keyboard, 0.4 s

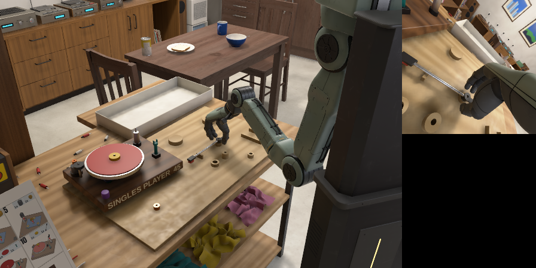R 71 823 1335, 10 99 10, -70 0 71, 40, tips 20 27 149, 31 85 150, 8 86 150, -13 48 79. Base. Camera 869, 0 52 86, 100 0 0

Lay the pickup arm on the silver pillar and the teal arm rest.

> f1 x8 thumb 0 5 0 index 0 -5 0 middle 0 -5 0
